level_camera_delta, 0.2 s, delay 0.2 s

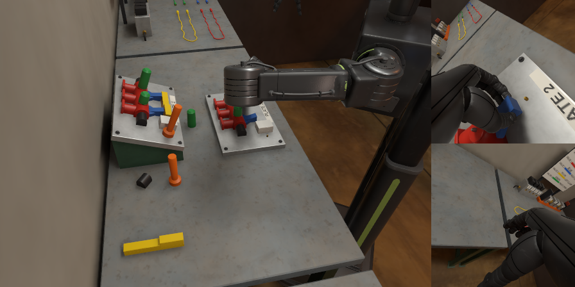R 289 473 1282, 0 100 0, -91 0 40, 81, tips 13 -10 103, 18 89 104, 3 90 105, -11 90 102, -24 88 86. L 122 694 996, 0 100 0, 20 0 -98, 17, tips 12 -25 104, 19 -54 105, 5 -54 105, -8 -36 47, -18 -35 42. Base. Camera 749, 0 68 73, 100 0 0

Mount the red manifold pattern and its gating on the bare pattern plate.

R500500500t500500500 L499510500500500500485t502482494i499509497m500509497r500500500l500500500 B500500500
